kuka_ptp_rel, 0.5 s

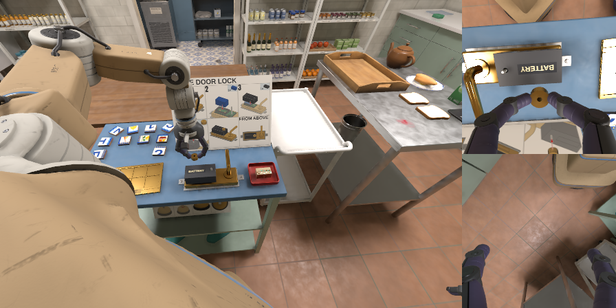R joints 35 3 18 79 -20 -115 -89, 458 -364 947, 0 0 -100, 0 100 0, 126, tips 0 -74 146, 0 74 147. L joints 98 70 -111 109 -76 -2 83, 315 449 976, 0 0 -100, -71 70 0, 19, tips 0 19 145, 0 -17 146. Torso joints 607. Base. Head 42 48. Camera 72 54 1477, 50 45 -74, 67 -74 0

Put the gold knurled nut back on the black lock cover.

R: PTP_REL {A1 -0.04, A2 0.00, A3 -0.01, A4 -0.03, A5 -0.01, A6 0.07, A7 0.02}
L: PTP_REL {A1 -0.62, A2 -7.91, A3 -0.31, A4 1.55, A5 1.28, A6 0.06, A7 60.32}
L: GRIP(4.3)
